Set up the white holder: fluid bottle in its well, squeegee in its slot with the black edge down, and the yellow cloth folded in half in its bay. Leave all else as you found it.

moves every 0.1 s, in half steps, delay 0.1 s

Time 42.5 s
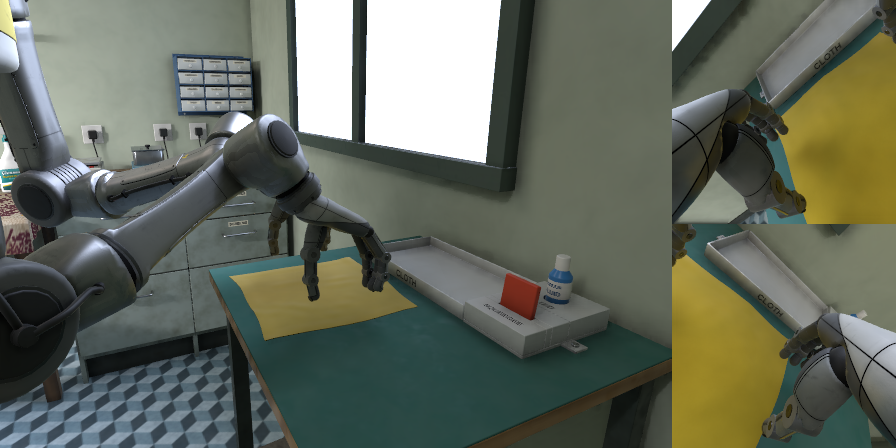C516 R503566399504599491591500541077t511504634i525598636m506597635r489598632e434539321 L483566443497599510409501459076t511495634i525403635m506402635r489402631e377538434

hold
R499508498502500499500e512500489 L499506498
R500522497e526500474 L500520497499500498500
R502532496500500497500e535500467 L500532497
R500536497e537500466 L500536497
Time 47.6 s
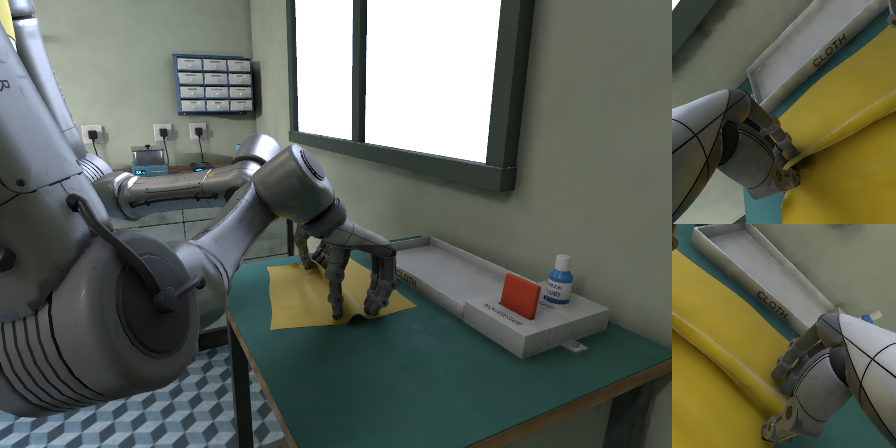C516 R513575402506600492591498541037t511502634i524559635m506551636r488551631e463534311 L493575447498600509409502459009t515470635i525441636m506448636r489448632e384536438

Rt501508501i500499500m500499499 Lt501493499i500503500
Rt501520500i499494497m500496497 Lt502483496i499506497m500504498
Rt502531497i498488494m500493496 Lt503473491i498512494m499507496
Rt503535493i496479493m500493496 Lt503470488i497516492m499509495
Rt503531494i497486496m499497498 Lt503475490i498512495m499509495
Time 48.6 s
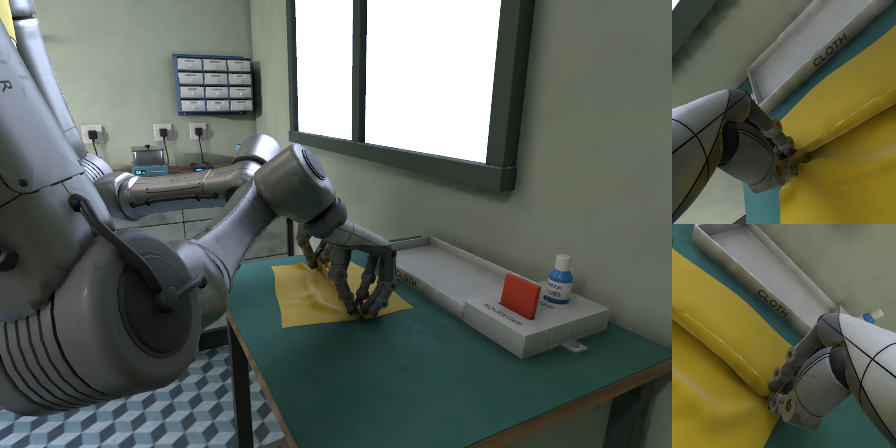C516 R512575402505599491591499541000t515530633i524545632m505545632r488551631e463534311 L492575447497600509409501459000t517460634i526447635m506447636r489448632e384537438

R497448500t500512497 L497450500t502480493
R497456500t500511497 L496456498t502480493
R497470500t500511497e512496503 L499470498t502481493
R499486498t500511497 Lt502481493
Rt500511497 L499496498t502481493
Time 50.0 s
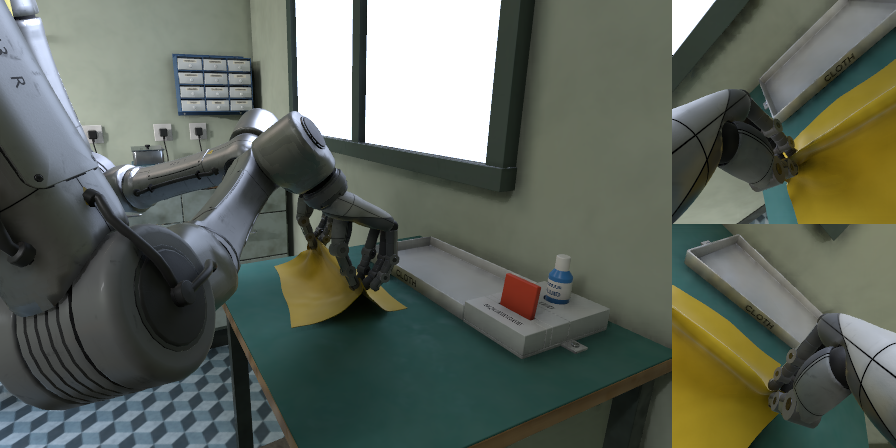C516 R513565402505599491591499541000t515531633i524545632m507547633r488551631e465533312 L492565447497600509409502459000t517460634i526447635m507447637r489448632e386536439

R506476495t500511497 L505478494t502481493
R516456491500498500500t500511497 L513456488500498500500t502481493e530494508
R525436487500496500500t500511497 L522436482500496500500t502481493e547484528
R534428485500496500500t500511497 L530428481501496502500t502481493e561480530
R551434488t500511497 L547434486t502481493e575476529
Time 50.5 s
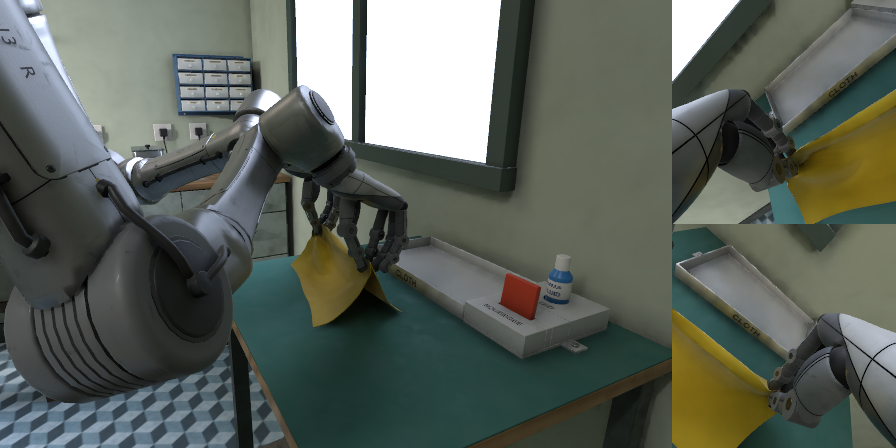C516 R519552399505600492590498543000t515531633i524545632m507547633r488551631e470530312 L498552443497599510410502457000t517460634i526447635m507447637r489448632e394534443

R565454498500498500500t500511497 L563454494500498500500t502481493e581470537
R577488514t500511497 L574486513t502481493e573468536
R580518529t500511497 L578516530t502481493e562472522
R577532535t500511497 L576534537t502481493e554474510
R571536537t500511497 L573538536t502481493e550476508
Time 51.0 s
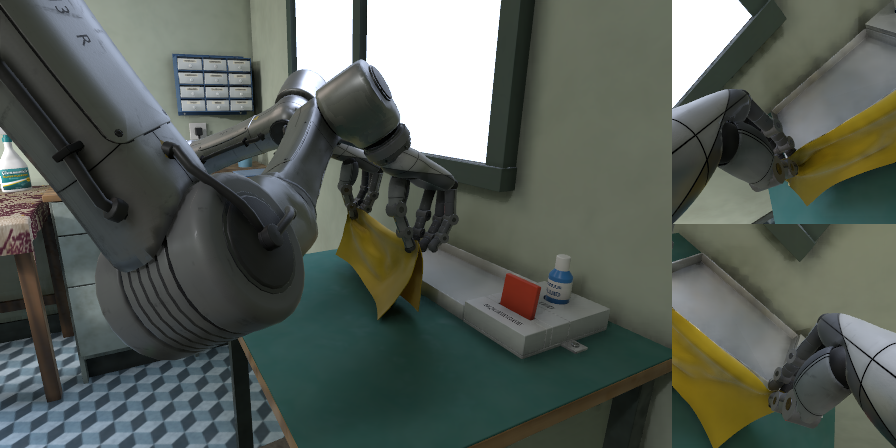C516 R537552404505599491590499544000t515531633i524545632m507547633r488551631e481524317 L516552447496599510410501456000t517460634i526447635m507447637r489448632e412527449

R567538535t500511497 L569538537t502481493
R566538534t500511497 L566538534t502481493
R562538532t500511497 L562538532t502481493e550464521
R559538531t500511497 L559538531t502481493e549460524
R555536529t500511497 L555534532t502481493e550464511
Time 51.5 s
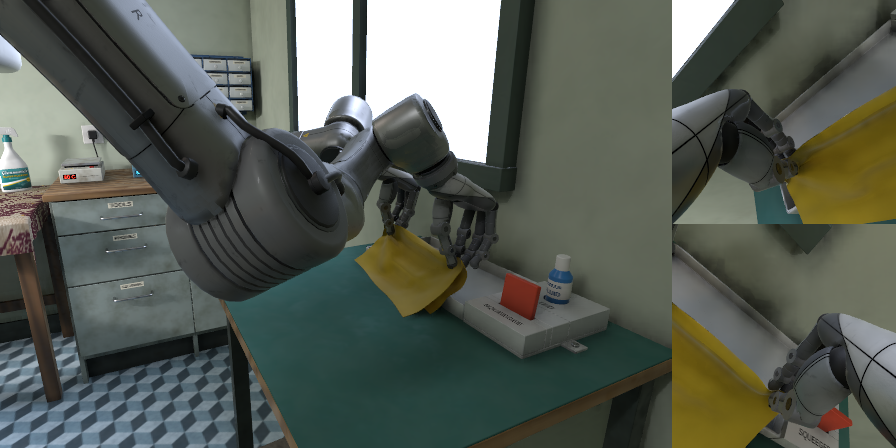C516 R555562412505599491590500543000t515531633i524545632m507547633r488551631e488518327 L534562456496599510410501456000t517460634i526447635m507447637r489448632e425518452

R552530527t500511497 L552532527t502481493
R548526525t500511497 L546528523t502481493
R544526523t500511497 L544526523t502481493
R541526522t500511497 L542524521t502481493
R538522519t500511497 L538522519t502481493
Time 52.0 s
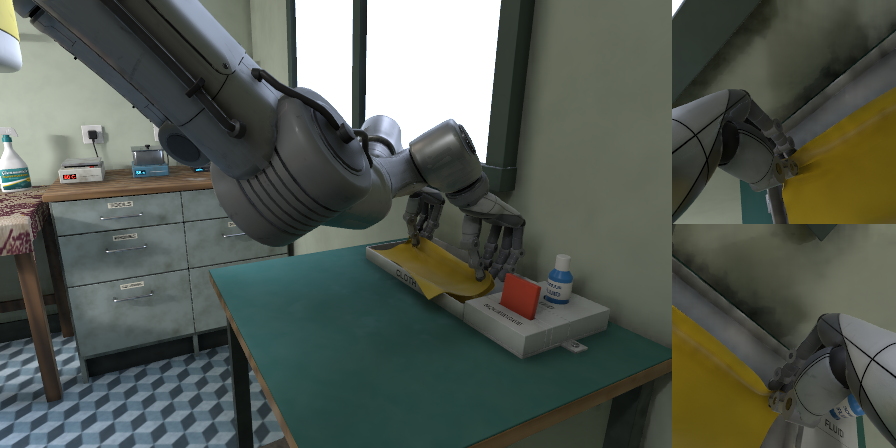C516 R568570419505600491590499543000t515531633i524545632m507547633r488551631e492511339 L547570462496599510410501456000t517460634i526447635m507447637r489448632e437511449

R531516515t500511497 L529516516t502481493
R520510510t500511497 L520510510t502481493
R508504504t500511497 L506504505t502481493
Rt500511497 L500500500t502481493
Rt500511497 Lt502481493
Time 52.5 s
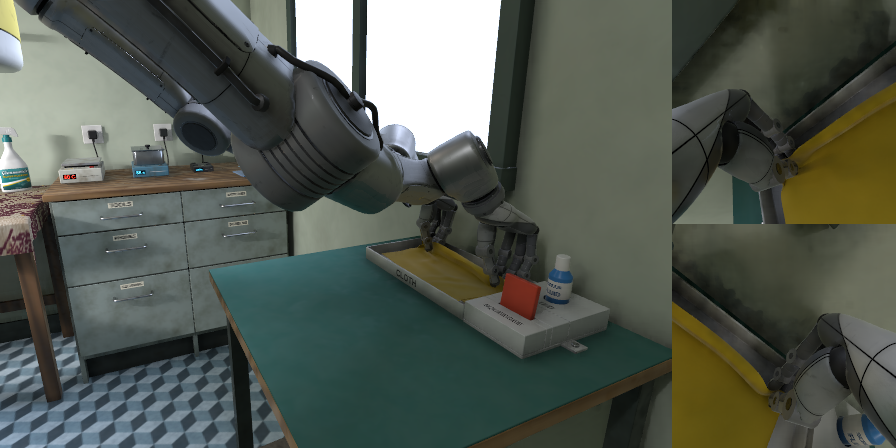C516 R573573421505600492590499543000t515531633i524545632m507547633r488551631e494507345 L552573465497599510410501457000t517460634i526447635m507447637r489448632e443507446

Rt500511497 Lt502481493
Rt500511497 Lt502481493
Rt500511497 Lt502481493
Rt500510498i499499499m499501500r500503501 Lt501484494i497506497m499505496r500498500
Rt500506500i502510503m500511502r500510501 Lt500494498i499497500m499496498r500491500
Rt500502501i502521503m500517502r501513500 Lt499505500i500487501m499486500r500487500
Rt500500501i502520503m500519502r501516501 Lt498510501i500486501m500486500r500484501
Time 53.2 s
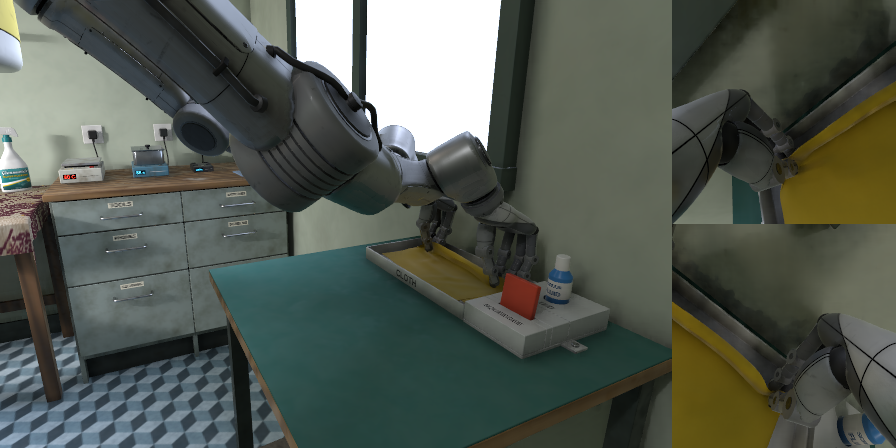C516 R573573421506600492590498543002t516533633i524548634m506554634r488557632e494507345 L552573465497599510410502457000t517458633i525443635m507443636r489443631e443507446

Ri501517500m500513501r500510500 Lt498511501i500488500m500488500r500490500
Ri500509500m500509501 Lm500489501r500495500
Rm500508501 Lt500501500i500498500m500490501
Rr500501500
Rm500505501
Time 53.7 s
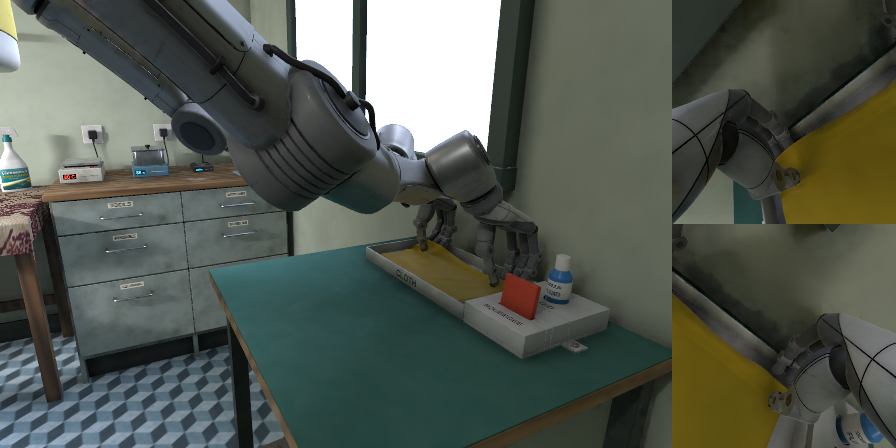C516 R573572421506600492590498543021t515531634i525570635m506568634r488570632e494507345 L552572465497599510410502457021t515468634i525430635m506432633r489430632e443507446

R499500498m501506502 Li500501500m500492502
L497498500m500492503
R500498500m501506502
R500490500 L500490500
R500476500m500507503 L500476500m501494503
R495460496 L493458500
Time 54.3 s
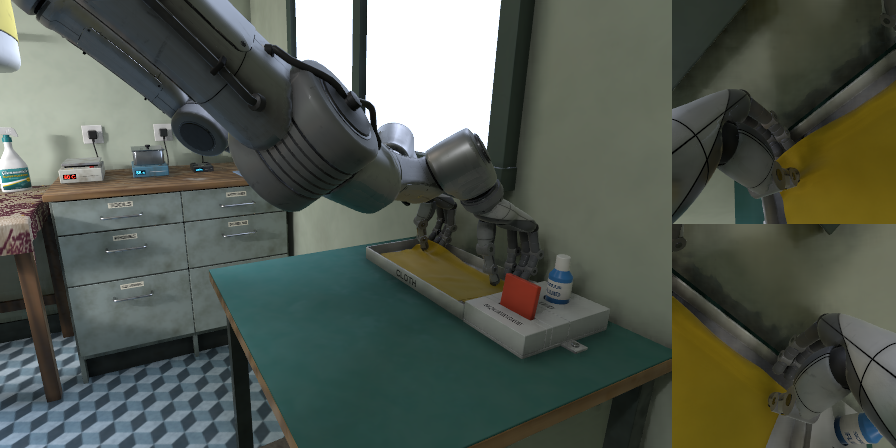C516 R573571421506600492590498543024t515531634i525570635m507574636r489570632e494507344 L552570465497599510410502457024t515468634i525431635m506425636r489430632e443507447

R484444492m500499500 L482444496498504501500m500502500
R462440478501500502500m500495498e506514456 L459440490497510500500m500505498
R437442467502500503500e496530439 L430444482496516501500m500505498
R420452457504500505500e484540433 L408452478496520501500m500503499e417534555
R413454454504500505500e474540437 L401454475493524500500
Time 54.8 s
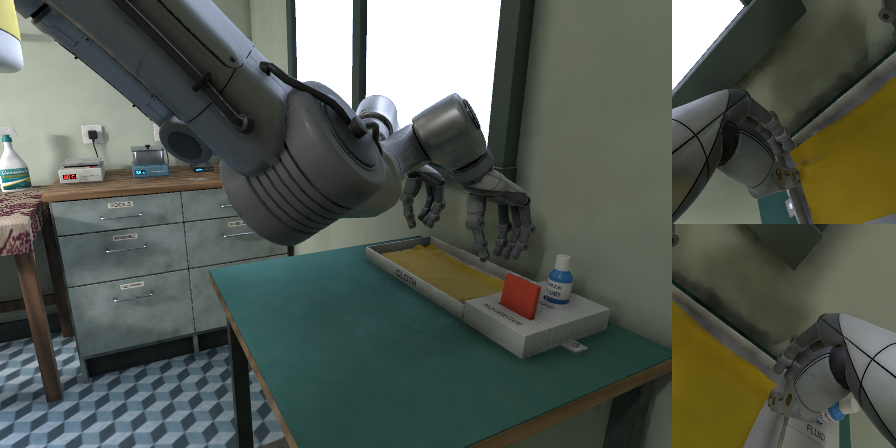C516 R562557416505600494590498543023t515531634i525570635m507570635r489570632e493514330 L540557462499600508406502466021t515468634i525431635m507430635r489430632e428514458

R413456454504500505500e472534444 L401456475491526501500
R414456453504500505500 L402456477492524503500
R414458453504500505500 L402456477494524502500
R414456453504500505500 L402456477493524500500
R424462459502500506500 L413462479494522502500
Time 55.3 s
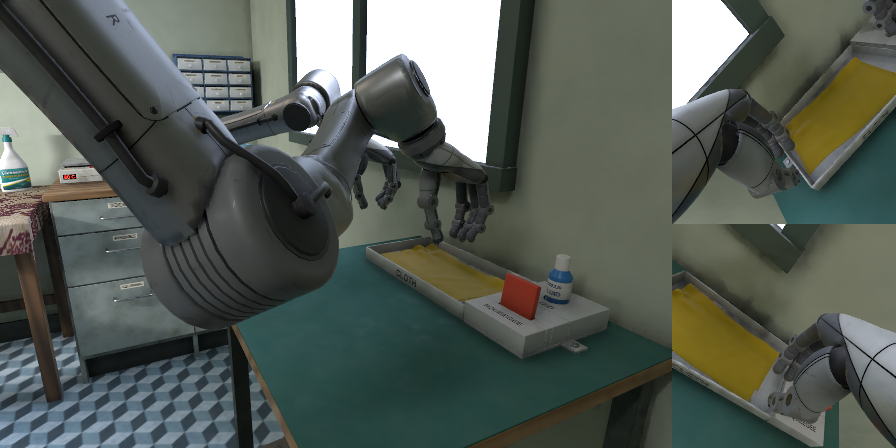C516 R540546404502600499590498543023t515531634i525570635m507570635r489570632e483523316 L514545456501600503401501487021t515468634i525431635m507430635r489430632e405518469

R441470469501500504500 L433470482495518504500
R463482480 L460482489495510504500
R484492492500500503500 L484492495
hold
hold
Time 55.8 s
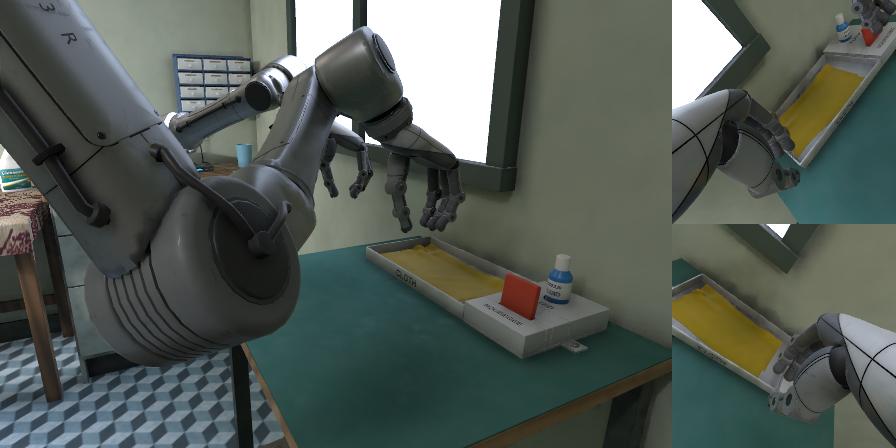C516 R531541400500600500590500543023t515531634i525570635m507570635r489570632e479526313 L505541454500600500400500495021t515468634i525431635m507430635r489430632e398518473

hold
hold
hold
hold
hold
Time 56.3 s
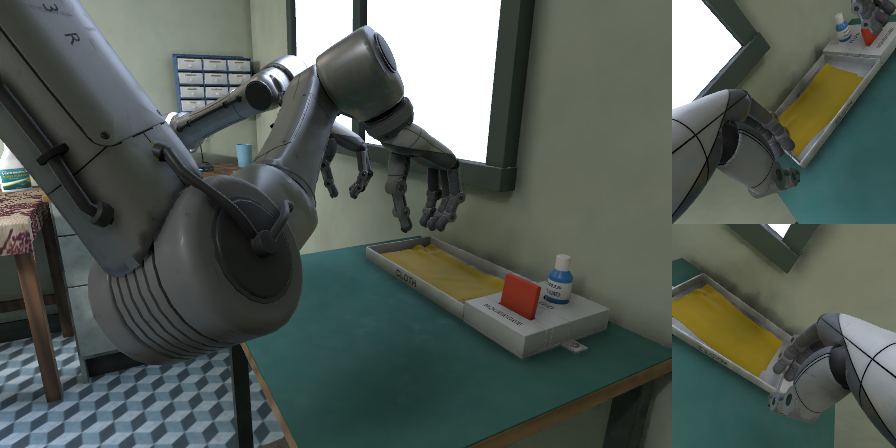C516 R531541400500600500590500543023t515531634i525570635m507570635r489570632e479526313 L505541454500600500400500495021t515468634i525431635m507430635r489430632e398518473

hold
hold
hold
hold
hold
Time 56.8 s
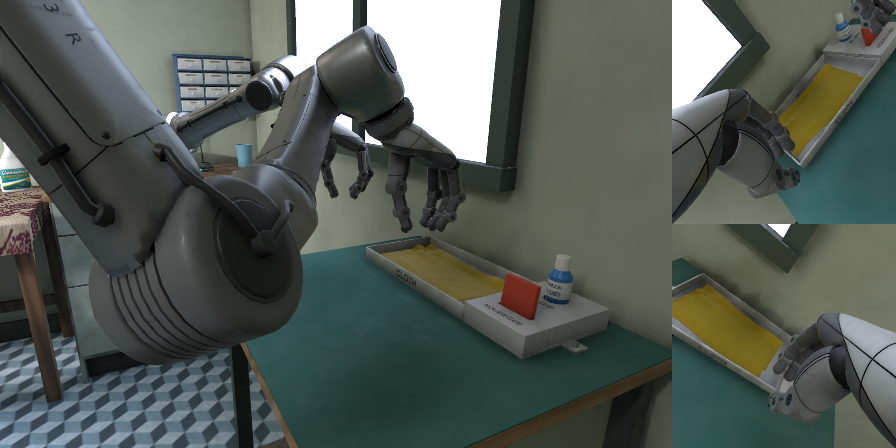C516 R531541400500600500590500543023t515531634i525570635m507570635r489570632e479526313 L505541454500600500400500495021t515468634i525431635m507430635r489430632e398518473

done
